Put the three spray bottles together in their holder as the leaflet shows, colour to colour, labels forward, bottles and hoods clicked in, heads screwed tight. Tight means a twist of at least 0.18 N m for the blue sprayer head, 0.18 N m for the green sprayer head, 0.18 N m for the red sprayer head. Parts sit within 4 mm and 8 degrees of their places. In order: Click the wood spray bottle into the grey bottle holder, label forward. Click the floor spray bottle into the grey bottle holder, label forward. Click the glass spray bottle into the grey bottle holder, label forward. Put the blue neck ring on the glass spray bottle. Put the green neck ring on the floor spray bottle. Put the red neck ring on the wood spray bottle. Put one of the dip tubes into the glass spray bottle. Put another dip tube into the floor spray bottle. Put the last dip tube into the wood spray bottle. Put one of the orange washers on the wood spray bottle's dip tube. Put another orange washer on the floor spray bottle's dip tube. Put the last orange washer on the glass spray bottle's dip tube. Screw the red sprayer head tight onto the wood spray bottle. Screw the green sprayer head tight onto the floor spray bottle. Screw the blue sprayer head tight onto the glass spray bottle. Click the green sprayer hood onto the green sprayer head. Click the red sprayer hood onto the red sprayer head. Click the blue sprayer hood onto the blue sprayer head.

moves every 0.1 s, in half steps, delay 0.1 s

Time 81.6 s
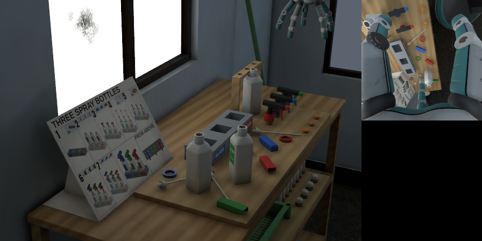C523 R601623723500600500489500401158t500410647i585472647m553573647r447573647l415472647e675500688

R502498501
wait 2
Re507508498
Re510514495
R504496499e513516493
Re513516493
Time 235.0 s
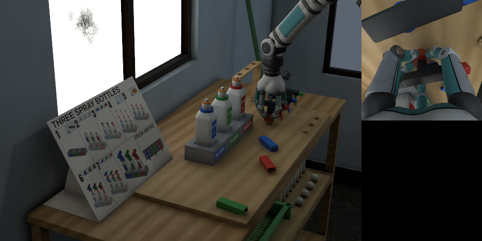C523 R580706743501600500484500401028t500478646i522494647m513518647r487517646l478494647e624574683

R501448498
R499444497
R483430493500492500500
R467414486500484500500i465507475m478470474r523473475l535508475
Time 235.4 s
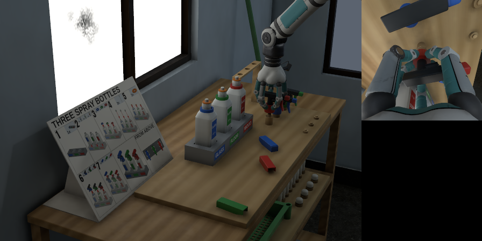C523 R579696743500600500484500401028t500478646i522494647m513518647r487517646l478494647e627569680

R451402476498476499500
R439396473498472499500
R436396472501470498500
R432400469501470498500
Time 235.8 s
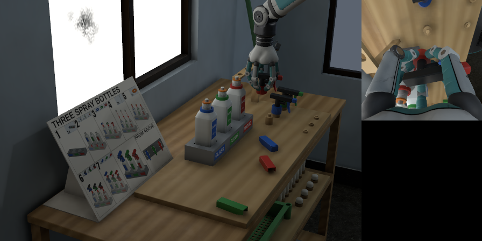C523 R569676738501600500501500400028t500478646i522494647m513518647r487517646l478494647e627562672

R425418466499470497500
R423440466497470497500
R439476473499478497500
R464502482501488498500r523473475l535507475
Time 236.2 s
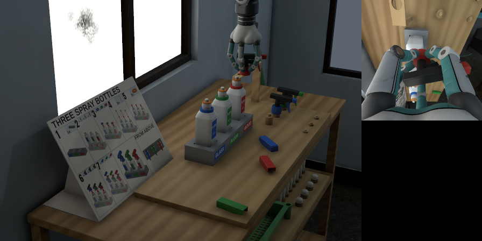C523 R550657731503600500526499404028t500478646i522494647m513518647r487517646l478494647e621563667

R486510491498494499500
R496502499
hold
hold
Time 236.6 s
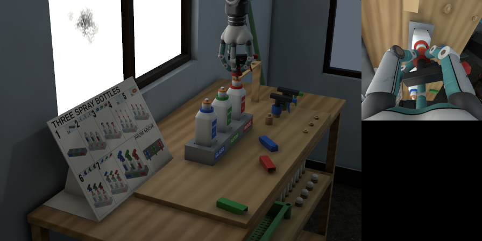C523 R547658729504600500530499405028t500478646i522494647m513518647r487517646l478494647e619564667

Ri464506475
hold
R504500499i464506474m477471474r524474475l536506474
hold
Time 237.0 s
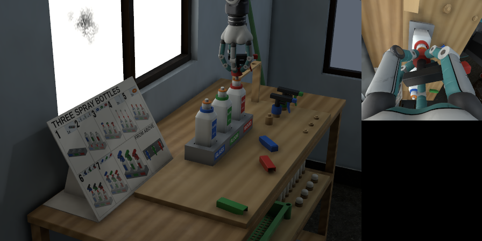C523 R547658729504600500530499405028t500478646i522494647m513518647r487517646l478494647e619564667

R504498501
hold
hold
hold
R503510499501498504500
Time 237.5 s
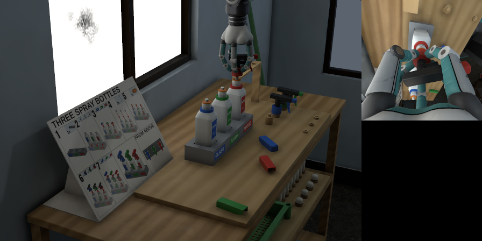C523 R547659729504600500530499405028t500478646i522494647m513518647r488517646l479494647e619564667

R505522497502498507500
R504526499
R502524501
R503516499499500502500
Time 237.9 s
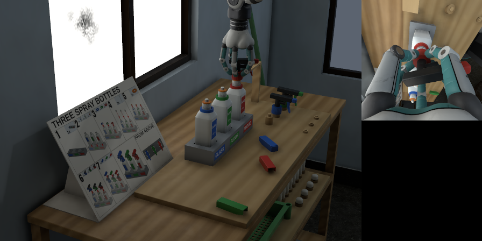C523 R547663729501600501531500405028t500478646i522494647m513518647r488517646l479494647e619564667

R503504499
hold
Ri464506474m476472474l536505474
R503500499500506500500t500524485i466505477m478474477r522476478l534504477
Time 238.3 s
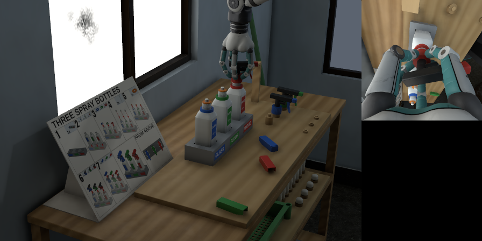C523 R547665729500600501531501405028t500478646i522494647m514517647r488517646l479494647e619564667

R503500499500542500500t500520489i470503482m480478482r519480483l530503482
R503500499500580500500t500517491i475501486m483482486r517484487l525502486
R502500501499598502500t500515492i477501487m484484488r516486489l523502487
R502502501499602502500t500514493i478500488m485485489r515487490l522501488
